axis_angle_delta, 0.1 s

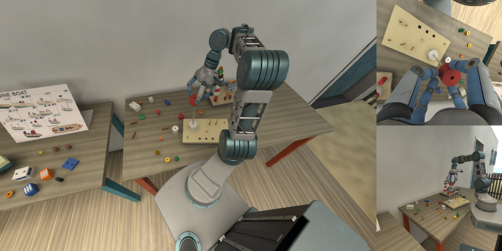R 393 -227 281, 3 27 -96, 77 61 20, 39, tips 0 -16 158, 44 0 159, 0 43 159, -16 0 157. Base. Head -35 54. Camera -1 121 753, 48 -34 -81, -58 -82 0

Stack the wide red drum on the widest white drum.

position: 0.0 0.0 -0.5; rotation: -0.54 -0.83 0.16 0.3; gripper: 2.4; index: -0.9 0.0 -0.1; middle: 0.0 -0.9 -0.2; ring: -0.1 0.0 0.0
base: 0.0 0.0 0.0
